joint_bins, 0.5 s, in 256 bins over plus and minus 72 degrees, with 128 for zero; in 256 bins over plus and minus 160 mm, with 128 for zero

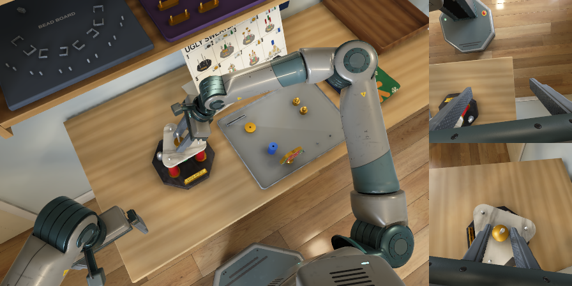R joints 118 24 -112 100 -64 50 -3, 624 21 160, 15 43 -89, 94 -34 0, 44. L joints 152 54 -115 119 -48 98 -120, 405 298 312, 0 0 -100, 0 100 0, 128. Torso joints 556. Base. Camera 204 151 1054, 36 -22 -91, -55 -84 -1

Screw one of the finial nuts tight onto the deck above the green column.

128 136 133 126 138 147 99 87 128 128 128 128 128 128 128 255 128 128 128 128
